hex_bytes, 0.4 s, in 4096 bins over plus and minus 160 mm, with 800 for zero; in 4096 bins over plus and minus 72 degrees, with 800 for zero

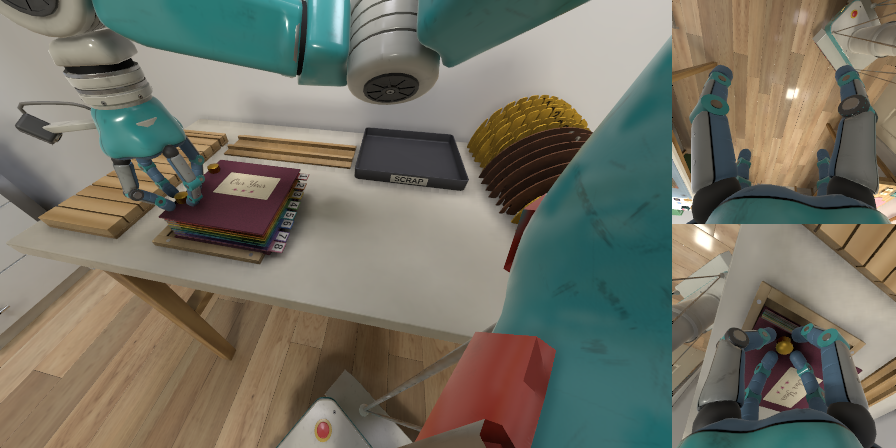R -225 207 260, 0 100 0, 45 0 89, 27, tips 0 -21 123, 21 0 123, 0 19 123, -20 0 123. L -518 -99 -221, 0 100 0, 71 1 71, 126, tips 0 73 123, 73 0 123, 0 -73 123, -73 0 123. Base. Head -45 46. Camera 248, 0 72 70, 100 0 0

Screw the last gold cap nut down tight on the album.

7FE8087EA800800800C428008007FD800800800800800800800800800800800800800800800000800800800800800800800800800800800800800800800800800
